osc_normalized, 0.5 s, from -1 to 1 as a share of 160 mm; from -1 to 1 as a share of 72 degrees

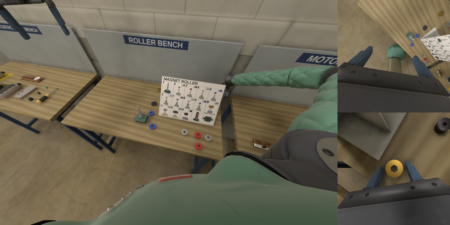R 644 -592 17, -11 51 -85, 98 20 0, 62. L 685 234 590, 0 0 -100, 0 -100 0, 110. Base. Head -18 53. Camera 134 -26 734, 57 -18 -80, -31 -95 0

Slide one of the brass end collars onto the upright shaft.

[0.002, -0.002, -0.004, 0.001, -0.003, 0.000, 0.33, 0.000, 0.000, 0.000, 0.000, 0.000, 0.000, -1.00, 0.000, 0.000, 0.000, 0.000, 0.000]
